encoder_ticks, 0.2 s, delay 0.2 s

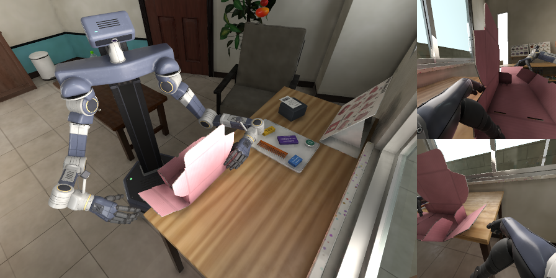R joints 44 40 -40 81 79 -81 -4, 531 -153 831, -21 68 -70, 92 39 10, 96, tips 15 -12 123, 21 106 124, 4 106 125, -12 107 121, -28 105 102. L joints 54 44 -22 56 92 -101 -48, 500 324 820, -4 -74 -67, -75 47 -47, 96, tips 20 14 122, 21 -98 126, 4 -106 125, -13 -107 121, -28 -104 102. Torso joints 446. Base. Camera 1073 -36 1621, -65 30 -70, 44 90 -2
2553,2508,1597,2969,2948,1121,1999,96,15,-12,123,21,106,124,4,106,125,-12,107,121,-28,105,102,2659,2547,1799,2689,3094,894,1498,96,20,14,122,21,-98,126,4,-106,125,-13,-107,121,-28,-104,102,446,0,0,2048

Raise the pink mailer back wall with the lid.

2554,2473,1591,3012,2917,1149,2031,96,15,-11,123,21,106,124,4,105,125,-13,108,121,-28,105,102,2659,2539,1801,2683,3097,893,1480,96,12,18,119,22,-92,127,4,-107,125,-13,-107,122,-28,-105,102,445,0,0,2048
